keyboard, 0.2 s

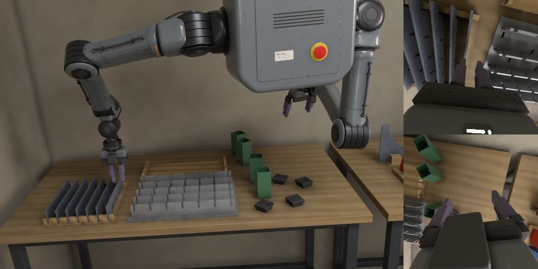R 354 490 1545, -12 90 42, 95 -2 32, 94. L -371 646 1355, 0 100 1, 100 0 -1, 24. Base. Camera 742, -3 34 94, 100 8 0

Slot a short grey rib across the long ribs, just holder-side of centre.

L> a12 f20
